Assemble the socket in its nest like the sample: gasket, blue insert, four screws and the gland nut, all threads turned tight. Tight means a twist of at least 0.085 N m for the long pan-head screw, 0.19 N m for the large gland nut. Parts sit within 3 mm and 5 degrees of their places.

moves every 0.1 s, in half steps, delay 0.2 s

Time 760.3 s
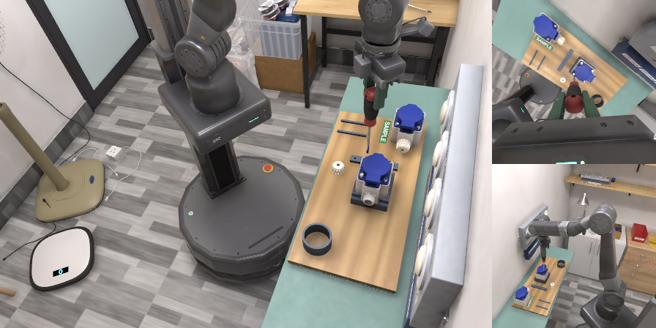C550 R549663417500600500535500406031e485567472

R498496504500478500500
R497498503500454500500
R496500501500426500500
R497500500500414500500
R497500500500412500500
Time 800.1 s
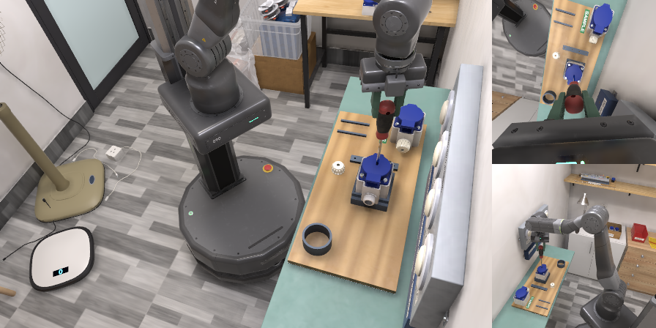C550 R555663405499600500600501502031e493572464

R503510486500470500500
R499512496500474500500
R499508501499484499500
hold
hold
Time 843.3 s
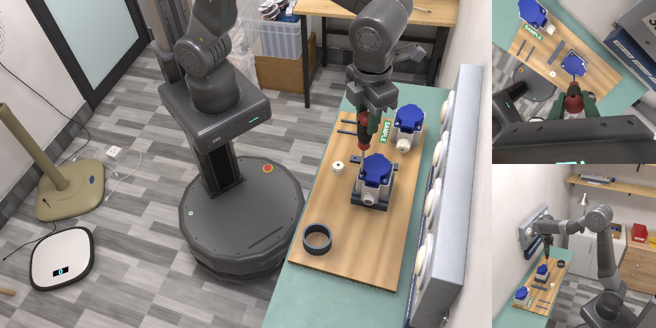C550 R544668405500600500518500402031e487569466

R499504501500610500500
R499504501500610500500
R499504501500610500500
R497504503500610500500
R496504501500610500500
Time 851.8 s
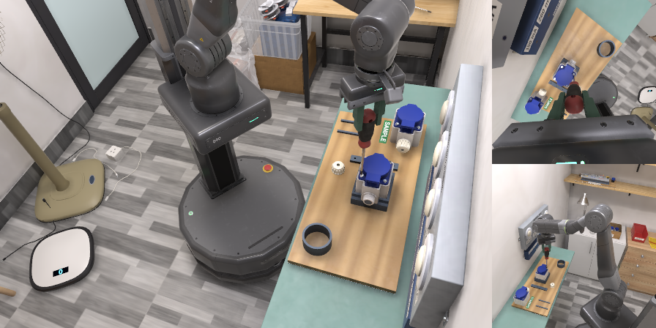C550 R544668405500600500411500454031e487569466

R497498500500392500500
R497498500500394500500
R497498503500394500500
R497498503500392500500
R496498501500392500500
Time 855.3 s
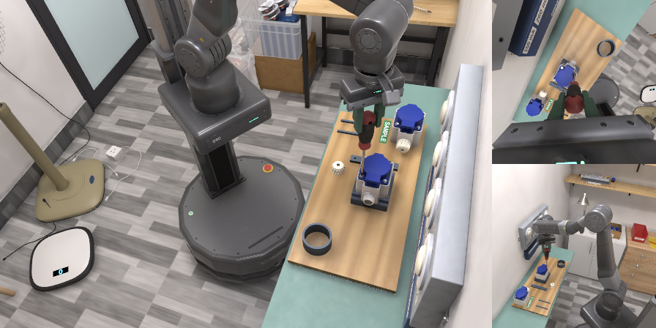C550 R544669405500600500400500495031e487570465

R497504503500608500500
R496504501500610500500
R499504501500610500500
R497504500500610500500
R497504500500610500500
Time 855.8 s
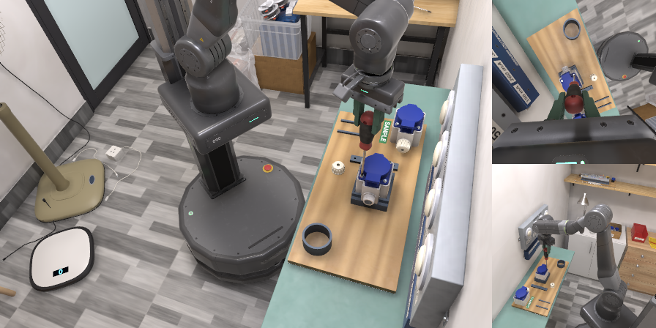C550 R544669405500600500442500581031e487570465

R496502501500602500500
R497496503500564500500
R497490503500518500500
R499490501500462500500
R499494501500418500500
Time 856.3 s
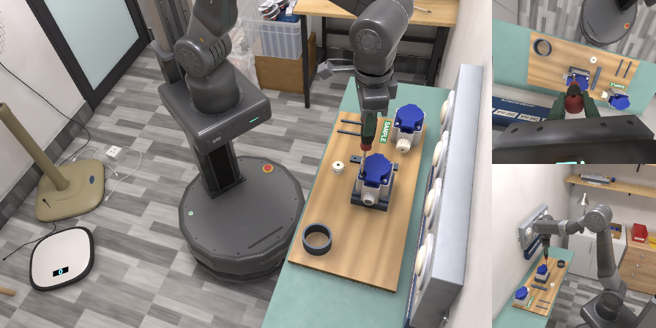C550 R544668405500600500504500600031e487570466

R499498501500396500500
R499498501500392500500
R499498501500394500500
R497498503500394500500
R497498503500392500500
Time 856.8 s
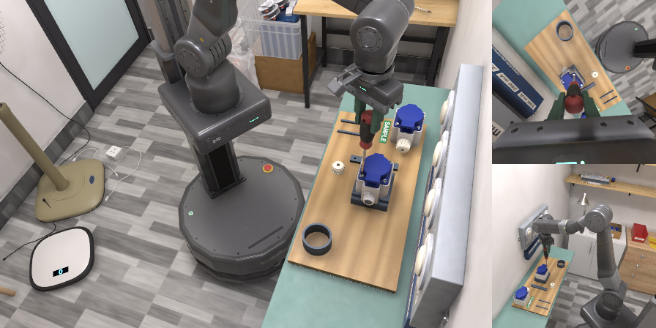C550 R544668405500600500425500566031e487569466

R497498503500392500500
R499498501500394500500
R499498501500394500500
R497498503500392500500
R496498501500392500500
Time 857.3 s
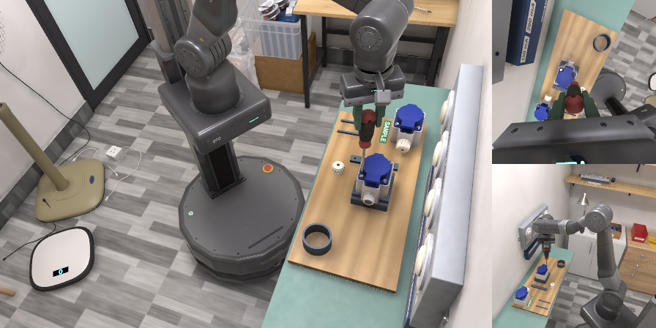C550 R544668405500600500404500473031e487569466

R496498501500392500500
R497498500500392500500
R499498501500394500500
R497498503500394500500
R497498503500392500500
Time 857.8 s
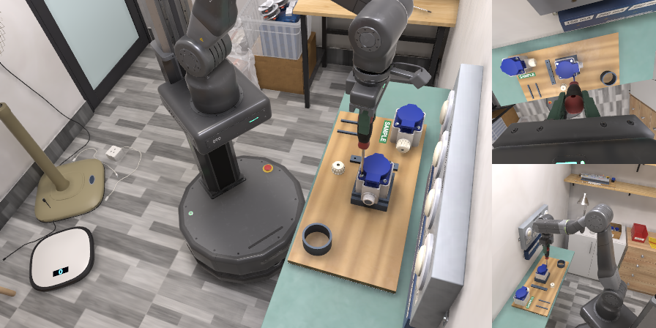C550 R544668405500600500471500404031e487569466

R496498501500392500500
R497498500500394500500
R497498500500394500500
R499498501499392499500
R499498501499392499500
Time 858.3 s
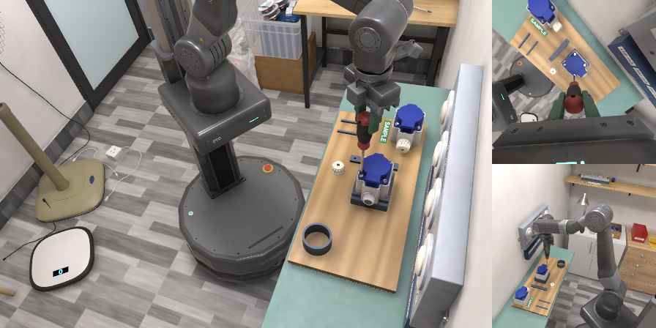C550 R544668405500600501565501424031e487569466

R497498500500392500500
R497498500500400500500
R499504501500438500500
R499510501500478500500
R499508501500496500500
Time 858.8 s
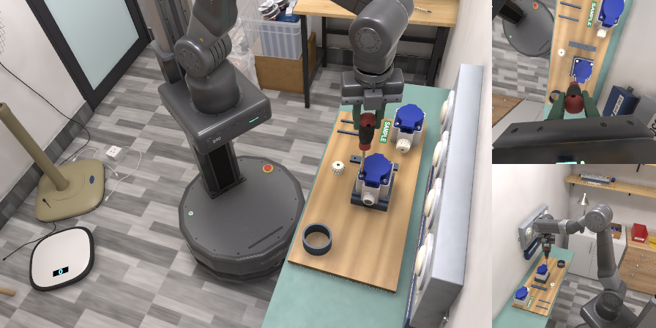C550 R544668405500600500600500500031e487569466

R497504503
hold
hold
R499504501500546500500
R497504503500590500500
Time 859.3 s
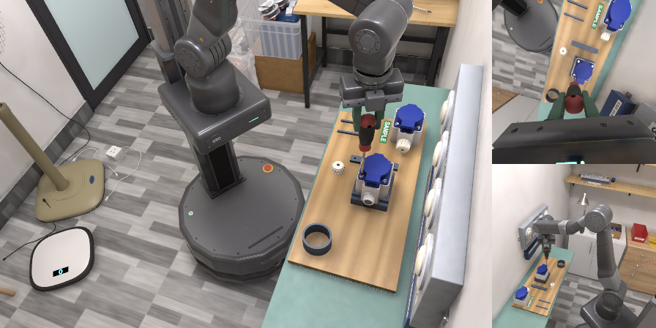C550 R544669405500600500600500502031e487570465

R497504503500606500500
R497504503500608500500
R499504501500610500500
R499504501500610500500
R499504501500610500500
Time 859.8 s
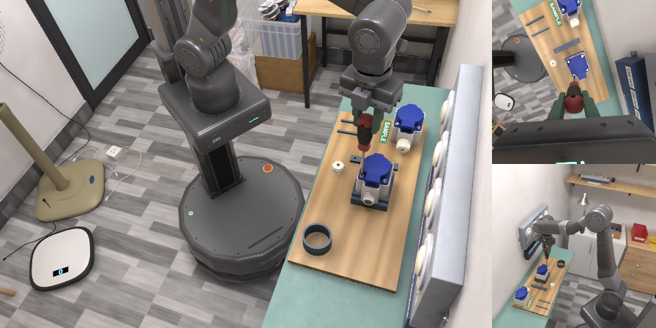C550 R544669405500600499563499422031e487569466

R499504501500610500500
R499504501501610499500
R497504500501608499500
R499504501500608500500
R499504501500610500500
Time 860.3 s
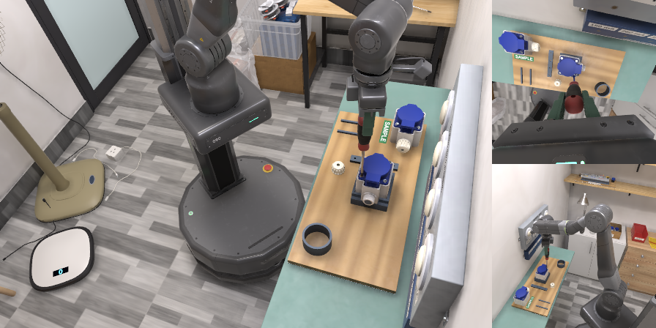C550 R544669405500600500469500405031e487569466

R499504501500610500500
R497504500501610499500
R499504501501610499500
R499504501500610500500
R499504501500610500500
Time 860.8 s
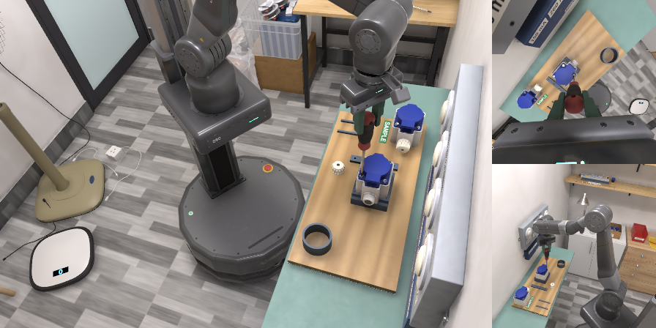C550 R544669405500600500403500475031e487570465

R497504500500610500500
R497504500501610499500
R497504500500608500500
R499504501500608500500
R499504501500610500500
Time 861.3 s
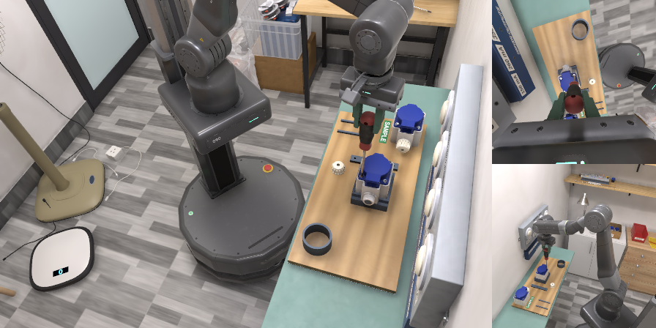C550 R544669405500600500427500568031e487570465

R499504501500610500500
R496502501500602500500
R496496501500566500500
R497490503500518500500
R499490501500460500500
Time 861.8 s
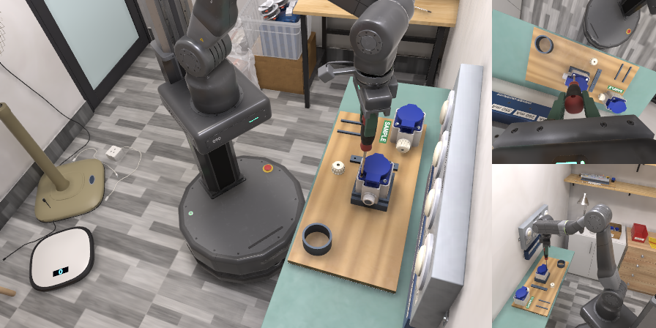C550 R544669405500600500505500600031e487570465

R499494501500416500500
R499498501500398500500
R499498501500394500500
R499498501500392500500
R497498503500392500500
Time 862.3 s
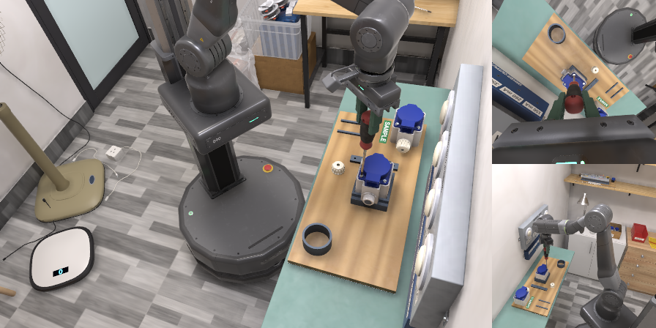C550 R544668405500600500439500580031e487570466

R497498503500394500500
R497498503500394500500
R499498501500392500500
R499498501500392500500
R496498501500394500500
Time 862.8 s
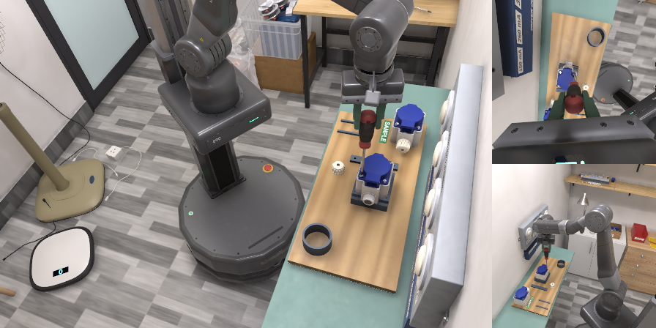C550 R544668405500600499400500492031e487569466

R496498501500394500500
R497498503500392500500
R499498501500392500500
R499498501500392500500
R496498501500394500500
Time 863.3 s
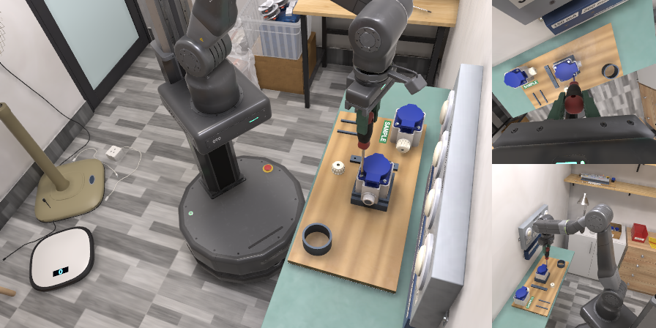C550 R544668405500600500453500412031e487569466

R496498501500394500500
R497498500500392500500
R499498501500392500500
R499498501500392500500
R497498500500392500500
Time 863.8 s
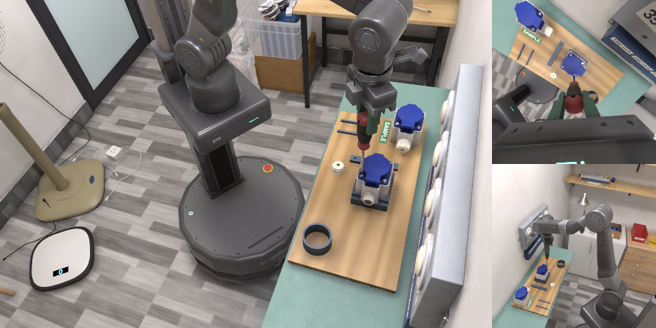C550 R544668405500600500549500413031e487569466

R497498500499394499500
R497498500499394499500
R497498503500400500500
R497504503500436500500
R499510501500482500500
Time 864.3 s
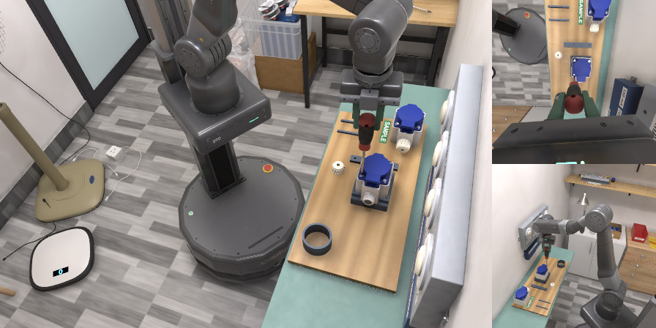C550 R544668405500600500600500492031e487569466

R499508501500532500500
R497504503500566500500
R497504503500582500500
R499504501500586500500
R499504501500586500500
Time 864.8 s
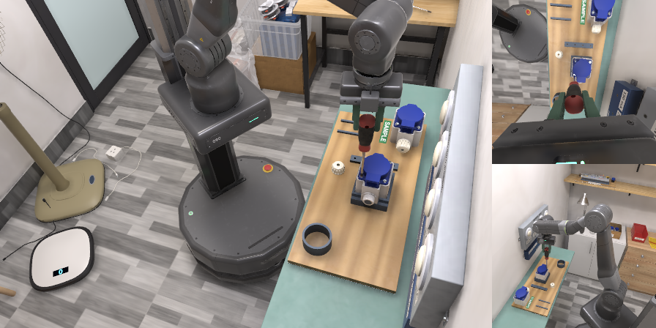C550 R544669405500600500593500463031e487569465

R499504501500580500500
R499504501500552500500
hold
hold
hold
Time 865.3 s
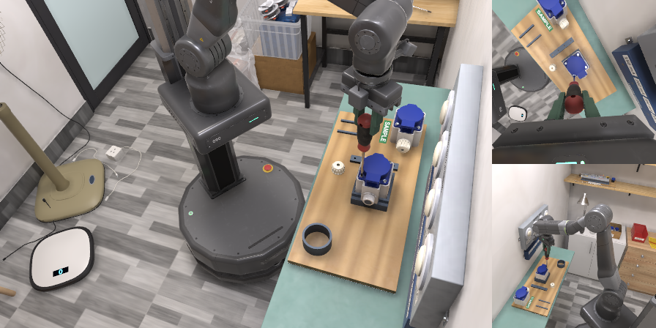C550 R544669405500600500561500421031e487570465

R497504500500516500500
R497504500500532500500
R499504501500538500500
R499504501500538500500
R499504501500538500500
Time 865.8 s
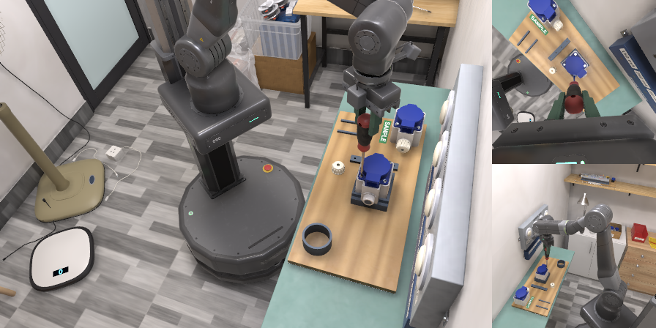C550 R544669405500600500546500411031e487570465

R499504501500538500500
R499504501500538500500
R497504503500538500500
R497504503500538500500
R499504501500538500500
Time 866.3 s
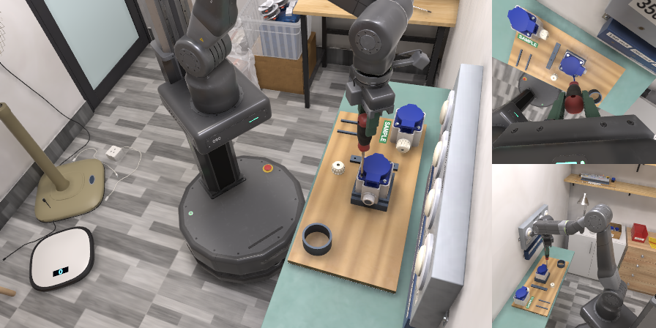C550 R544669405500600500514499401031e487570466

R497504500503540500500
R497504500501540499500
R497504503500538500500
R500504503500536500500
R499504501501528501500
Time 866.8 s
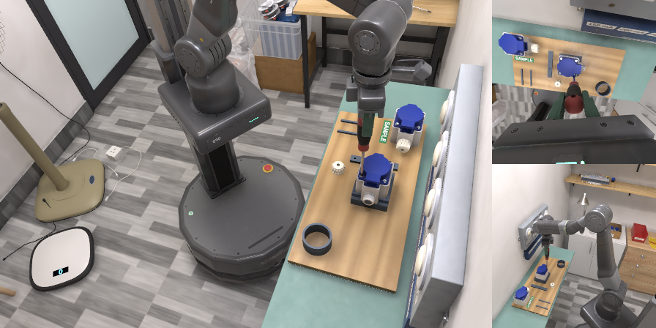C550 R544669405500600500479500402031e487570466

R499504501501518501500
R497504503500514500500
R497504503500514500500
R499504501500514500500
R499504501503514500500
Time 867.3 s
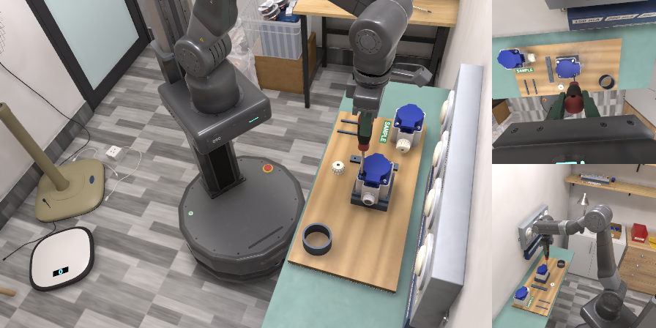C550 R544669405500600499462499408031e487570466

R497504500501524499500
R497504503500534500500
R499504501500538500500
R499504501500536500500
R499498501500490500500
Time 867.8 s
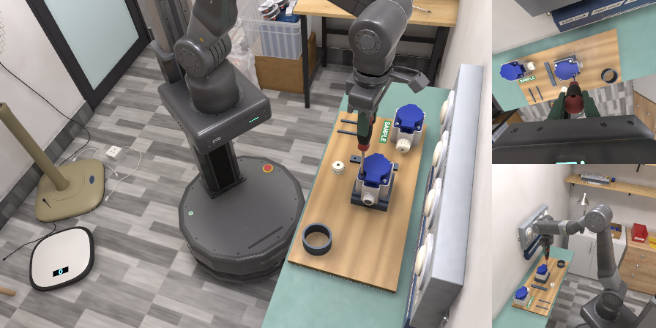C550 R544670405500600499441499419031e487570466

hold
hold
hold
hold
R497502500501514499500
R497504500501528499500
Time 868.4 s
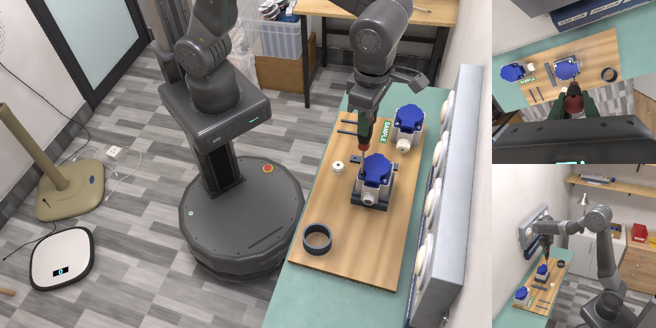C550 R544669405500600499445499417031e487570466

R497506500501534499500
R499506501500534500500
R499506501500522500500
hold
hold
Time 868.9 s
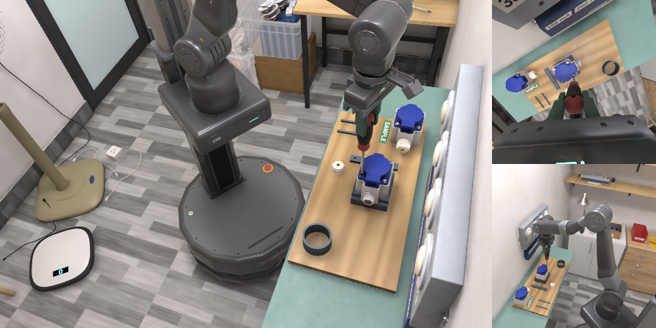C550 R544670405500600500426500432031e487570465

R499506501500516500500
R499504501500532500500
R499504501500536500500
R499504501500536500500
R499504501500538500500
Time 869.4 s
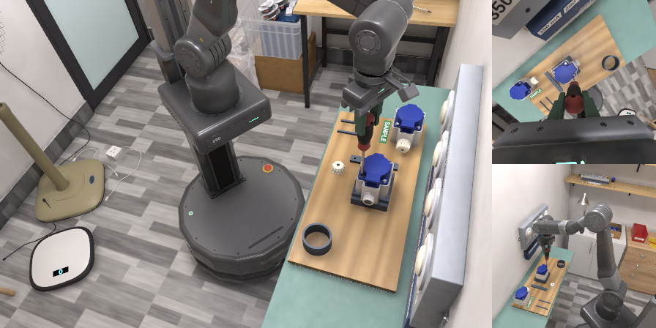C550 R544670405500600500417500445031e487570465

R499504501500538500500
R499504501500538500500
R499498501500498500500
hold
hold
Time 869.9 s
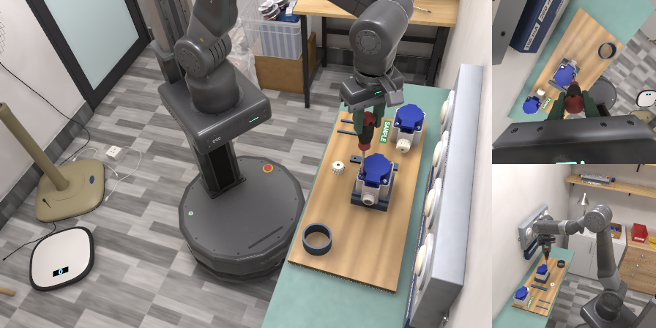C550 R544670405500600500404500472031e487570465

hold
hold
R497502500500516500500
R497504500501530499500
R497506503501534499500
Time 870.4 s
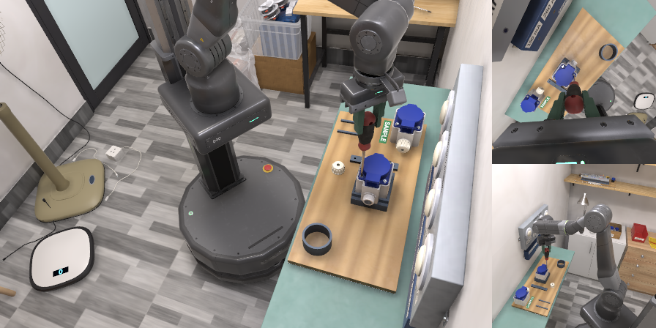C550 R544670405500600500405500469031e487570465

R499506501500534500500
R499506501500524500500
R499506501
hold
hold
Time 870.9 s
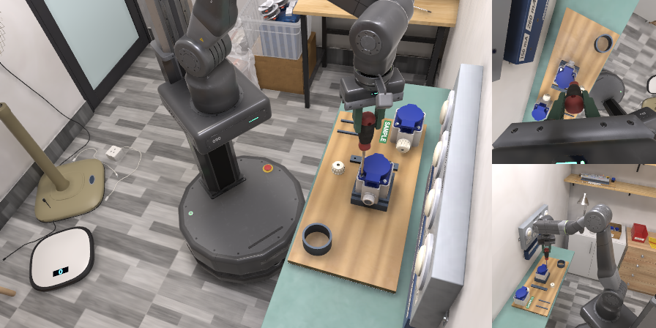C550 R544670405500600500401500489031e487570465

R499496501500492500500
R499486501500482500500
R499472501500480500500
R497462503500478500500
R499472501500448500500
R499488501500412500500
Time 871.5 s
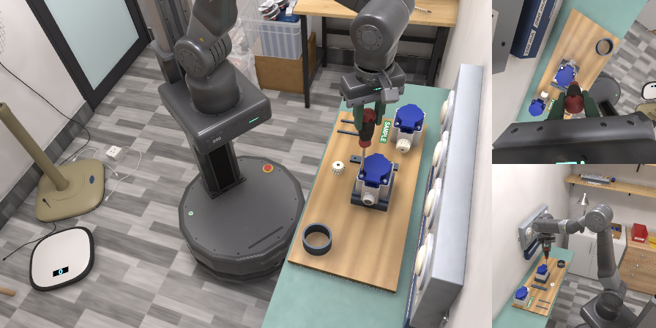C550 R544665405500600500403500475031e486569466

R499498501501392499500
R497498500501388499500
R497498500500388500500
R497500503499388501500
R497498503500388500500
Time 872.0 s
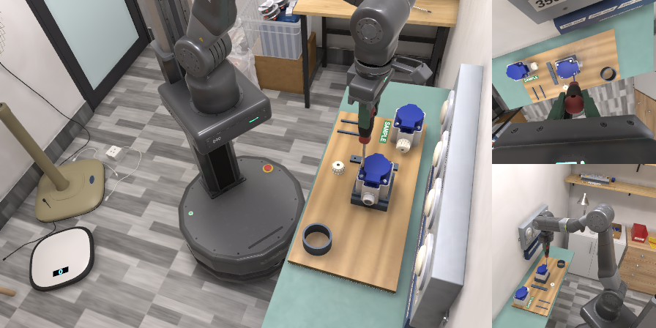C550 R544664405500600501463501407031e486569466

R499498501500388500500
R497498500499388499500
R499498501500388500500
R497498503500390500500
R500498503500394500500
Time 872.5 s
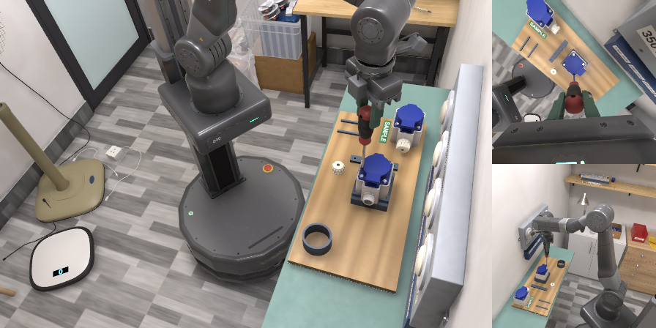C550 R544664405500600500562500422031e486569466

R515496508500420500500
R533496515500450500500
R542496521500464500500
R542496521501468499500
R543496520501468499500
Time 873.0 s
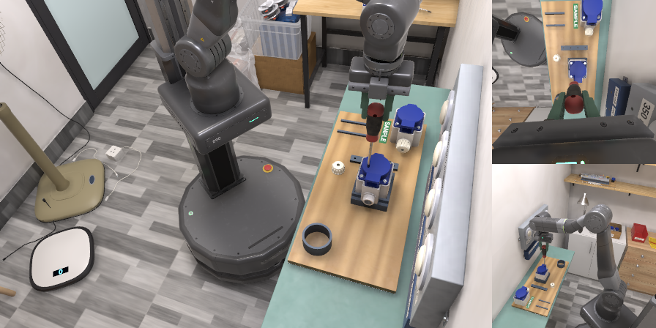C550 R550663408499600500597501476031e489570467

R542496518499466499500
R536498518499466499500
R525504515500468500500
R512510508500470500500
R503512503501472499500
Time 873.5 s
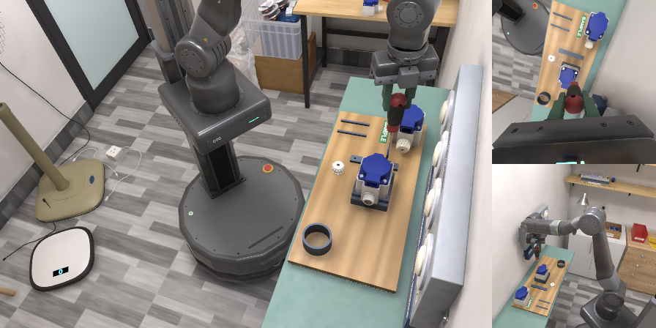C550 R561663412499600500600501507031e494572467

R499508501501484499500
R496502501
hold
hold
hold
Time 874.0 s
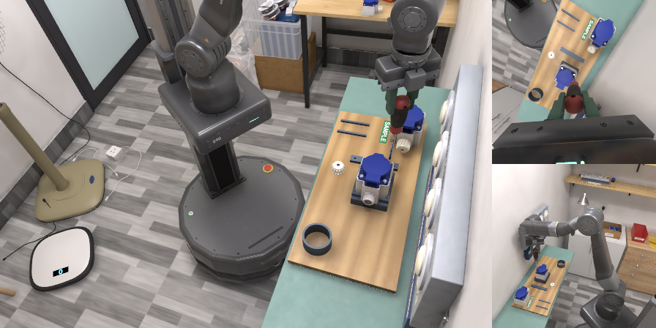C550 R562666412500600500598500520031e495573467

R497504500
R497510500500498500500
R497512500
R496510501497506500500
R494504503500544500500
R496504501500586500500
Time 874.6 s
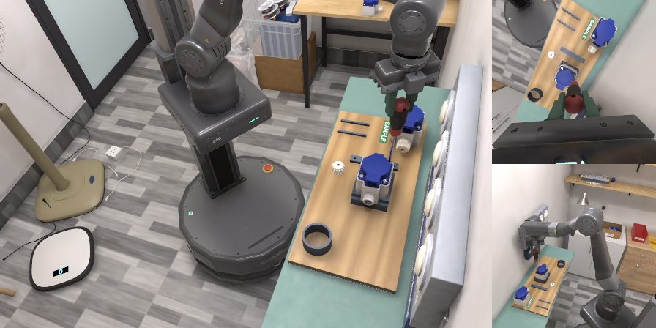C550 R562668412500600500598500520031e496573467

R497504503501604501500
R497504503500608503500
R497504503501608501500
R497502503500608500500
R497502503500608500500
